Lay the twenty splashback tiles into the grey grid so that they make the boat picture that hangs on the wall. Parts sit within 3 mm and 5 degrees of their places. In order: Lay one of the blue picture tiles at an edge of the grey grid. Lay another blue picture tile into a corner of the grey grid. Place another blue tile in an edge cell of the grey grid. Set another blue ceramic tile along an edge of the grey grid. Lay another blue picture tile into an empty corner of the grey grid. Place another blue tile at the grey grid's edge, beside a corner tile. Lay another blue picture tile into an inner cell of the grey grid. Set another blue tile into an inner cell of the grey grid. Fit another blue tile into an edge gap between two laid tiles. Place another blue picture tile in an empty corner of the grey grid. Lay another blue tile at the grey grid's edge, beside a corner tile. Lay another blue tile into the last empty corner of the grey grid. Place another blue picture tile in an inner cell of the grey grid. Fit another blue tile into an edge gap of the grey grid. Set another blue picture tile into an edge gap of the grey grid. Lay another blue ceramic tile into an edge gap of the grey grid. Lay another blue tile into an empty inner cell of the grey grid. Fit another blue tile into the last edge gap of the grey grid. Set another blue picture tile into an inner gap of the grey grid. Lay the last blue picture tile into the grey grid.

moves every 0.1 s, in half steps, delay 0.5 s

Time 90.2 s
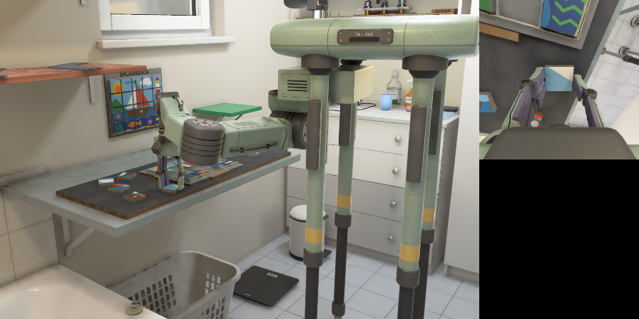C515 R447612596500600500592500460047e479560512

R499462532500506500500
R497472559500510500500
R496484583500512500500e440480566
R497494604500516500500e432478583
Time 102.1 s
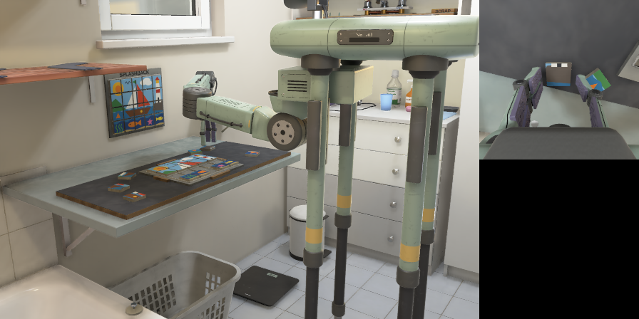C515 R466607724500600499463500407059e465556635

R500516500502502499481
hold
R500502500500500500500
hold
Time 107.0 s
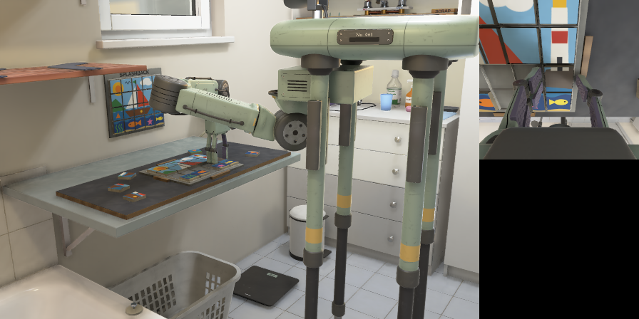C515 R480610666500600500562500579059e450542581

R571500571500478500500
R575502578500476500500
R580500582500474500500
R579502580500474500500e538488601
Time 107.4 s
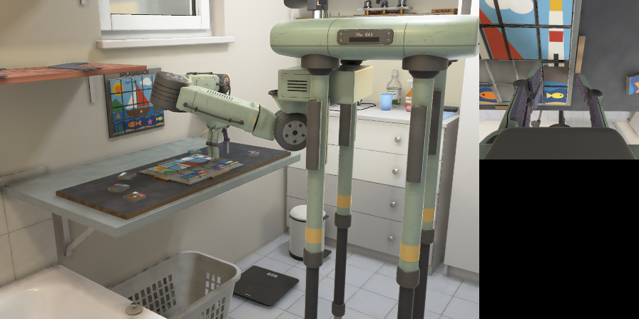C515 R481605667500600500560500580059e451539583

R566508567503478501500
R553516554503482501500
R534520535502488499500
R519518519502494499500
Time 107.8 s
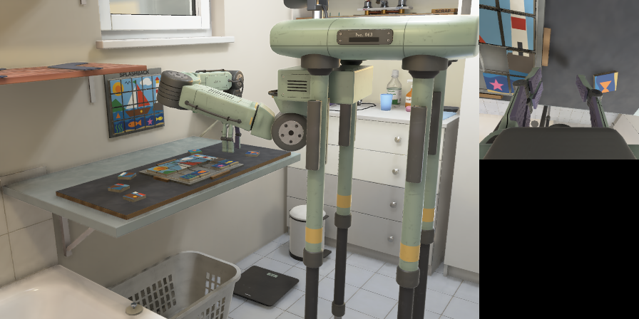C515 R495603682500600500547500588059e453540602

R507510507
hold
hold
R500500500
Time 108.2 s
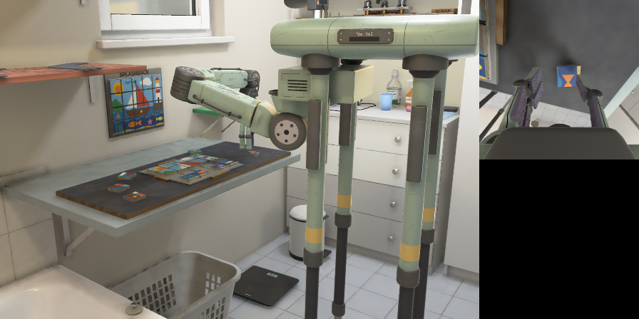C515 R509605696500600500532501595059e460539620

R500502500
R501514502500498500500
R501524502
R500524500
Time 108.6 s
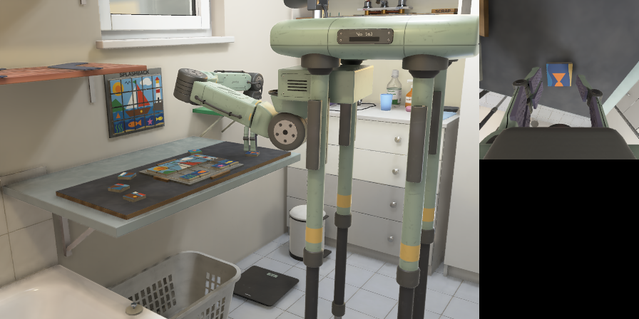C515 R511607699500600500530500595059e462541623

R500516500500500500481
R502508499
hold
hold
hold
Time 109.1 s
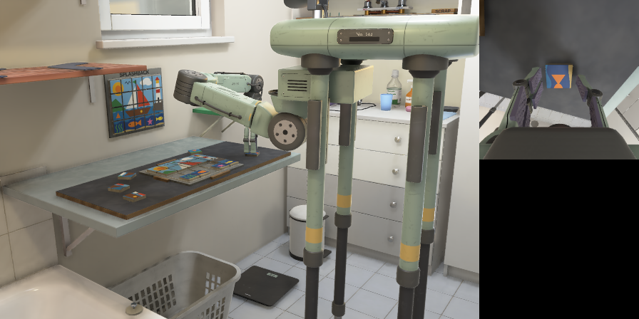C515 R511610699500600500529500596059e461542624

hold
R500498500500500500492
R498486501e503486498
R497472499500502500500
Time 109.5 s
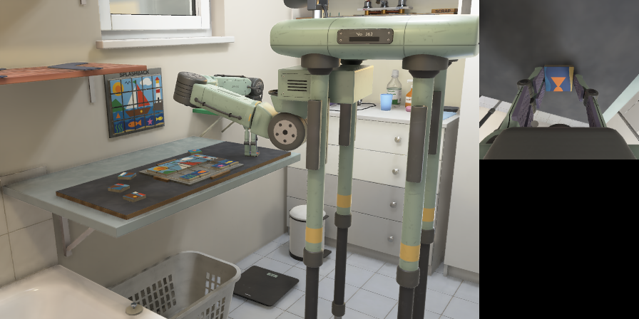C515 R511612699500600500529500596047e461543624

R492464488500512500500
R483462473500524500500
R468472449500546500500
R457482428500564500500e465506425
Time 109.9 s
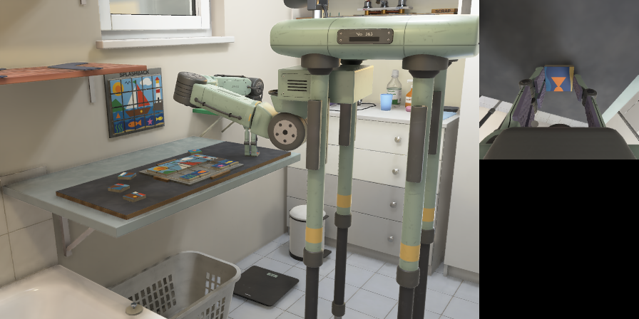C515 R511612699500600500529500596047e461543624

R446494411497580499500e458514404
R441498403497586499500e461524397
R437500400498590501500e463532386
R436500399500594500500e471538383
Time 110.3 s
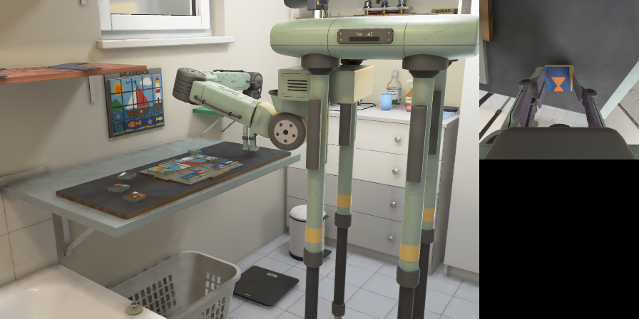C515 R510606696500600500537500593046e460540621

R438500399498592501500e481538384
R438500399498592501500e490542383
R438500399498592501500e499546382
R439502404498590501500e506548383
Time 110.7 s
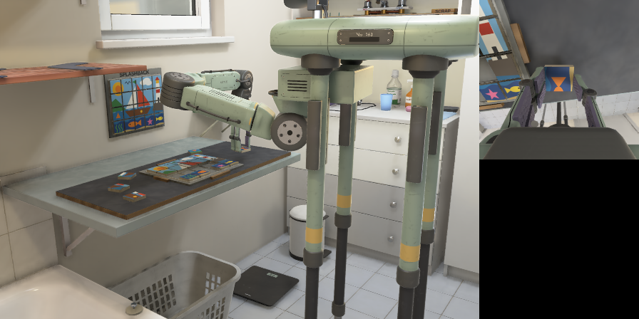C515 R501603682500600500573499568046e452543602

R445508414498580501500e515534396
R458512434498560501500e521500418
R472514456498542501500e518492446
R485512476498522501500e508502469
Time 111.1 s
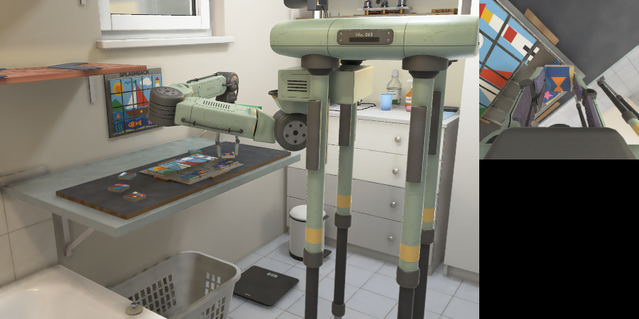C515 R487603658500600501600500500046e448551577

R495508492500510500500e504506491
hold
R500500500
hold
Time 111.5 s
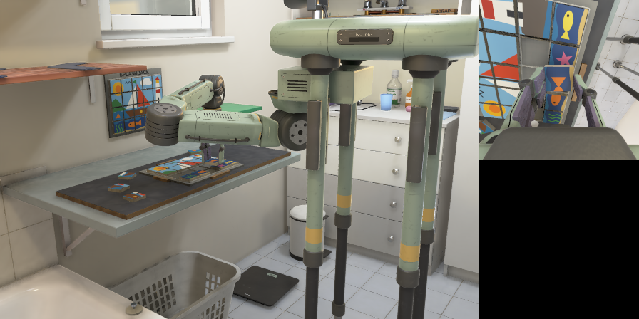C515 R477604642500600501587500451046e451557555

hold
R499508498497500499500
R499516498
R499518498
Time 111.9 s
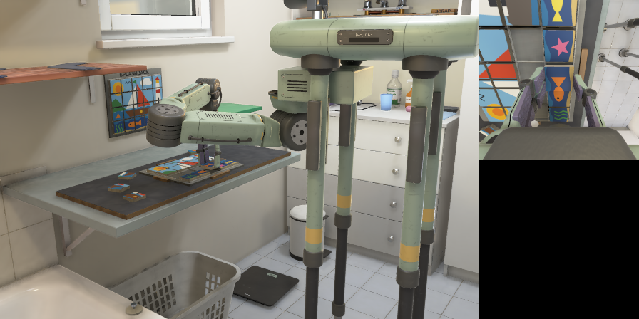C515 R474606638500600500579500438046e452558551

R499514498
R500508500
R500504500500500500513
hold
hold
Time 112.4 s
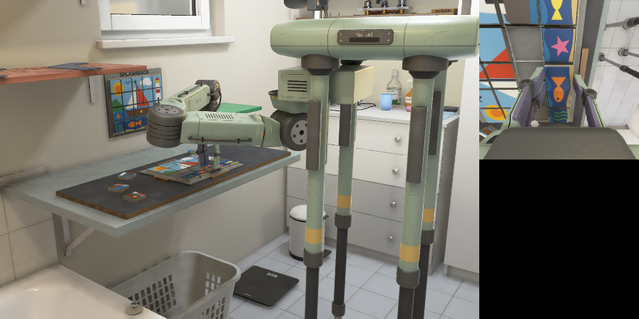C515 R474608637500600499579499439046e452558551

R500500500
R500498500
R500488500
R499478498
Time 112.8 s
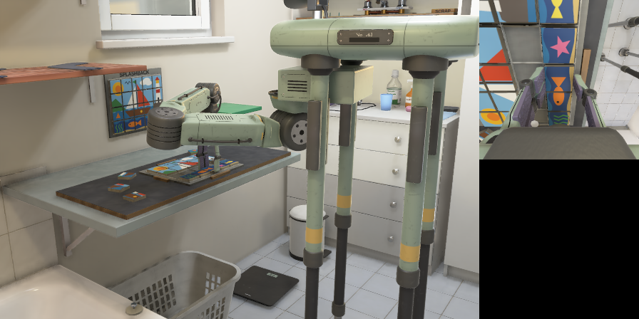C515 R474610637500600499579499439047e452560551

R491470489
R477468475
R456478452e529476437
R437492431e544470413
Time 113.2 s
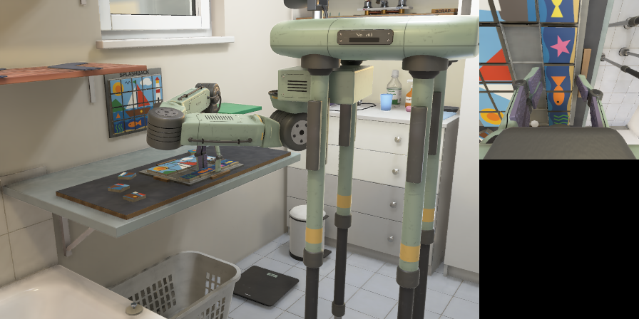C515 R474610637500600499579499439060e452560551

R425500415e552490406
R417500406e554514409
R413500404e553522419
R412500402e561490424
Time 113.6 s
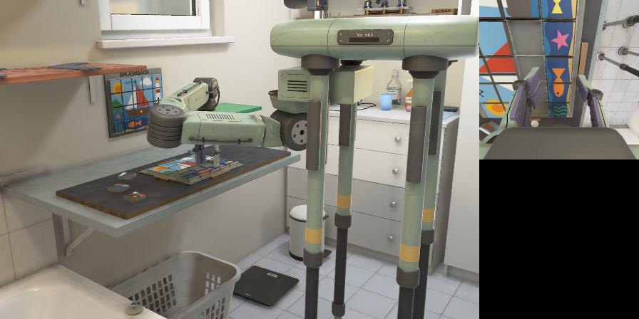C515 R473605636500600499579499438060e453558548

R415500403499502503500e559478436
R411500400e553492445
R414500405e537510462
R413502404500500500500e532516468
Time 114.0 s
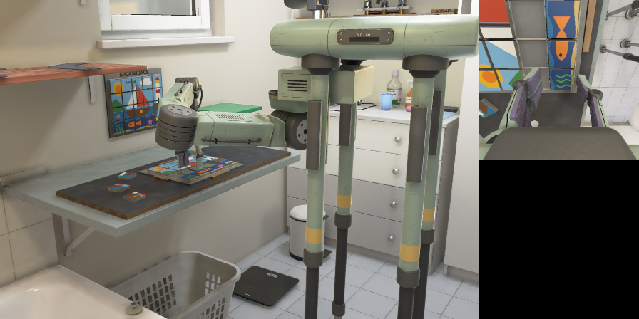C515 R457603619501600500579499439060e463556530

R427508418e520514480
R442518435e513514487
R463522460
R479518478
